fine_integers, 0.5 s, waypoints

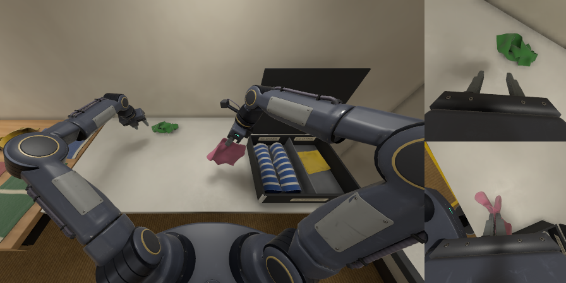R 428 -65 250, 6 33 -94, 92 -37 -7, 3. L 640 398 148, 38 1 -93, 32 -94 13, 50. Base. Head 0 49. Camera 51 1 687, 66 0 -75, 0 -100 0
42825,-6511,25030,-23969,-15961,-3455,295,63954,39784,14821,29767,5339,5824,5036,0,0,0,13,8508

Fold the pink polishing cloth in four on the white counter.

43339,-2340,24986,-20014,-18099,-5423,0,63943,39802,14819,29764,5340,5822,5036,-3,-15,1,-16,8504
